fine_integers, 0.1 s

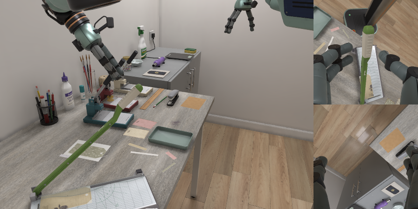R 657 -237 402, 0 0 -100, 0 100 0, 126, tips 0 -75 146, 12 74 147, -12 74 147. L 322 474 370, -36 -48 -80, -93 28 25, 43, tips 0 31 145, 12 -29 146, -12 -29 146. Camera -319 629 587, 83 -36 -43, -40 -92 0
65729,-23652,40202,-4,-31395,19,12610,0,-7487,14559,1151,7361,14675,-1152,7361,14675,32243,47412,37025,15743,-19559,2039,4256,0,3052,14533,1152,-2914,14645,-1152,-2915,14646

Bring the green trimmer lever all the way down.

65718,-23650,40225,-3,-31408,1,12610,0,-7487,14560,1151,7360,14675,-1152,7360,14675,31367,46522,35741,15642,-19611,1995,2720,0,2289,14384,1152,-2435,14546,-1152,-2436,14546
